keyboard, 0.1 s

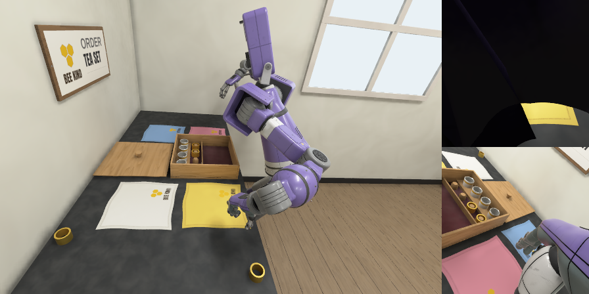R 99 366 1352, 0 100 0, -86 0 -51, 96, tips 15 -12 123, 21 106 124, 4 106 125, -13 107 122. L 119 547 486, 0 100 1, 58 1 -81, 55, tips 15 -12 124, 23 -81 125, 6 -82 125, -10 -40 66. Base. Camera 648, 5 49 87, 100 -10 0

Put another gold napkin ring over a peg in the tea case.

L> d8 f4 s17 q1
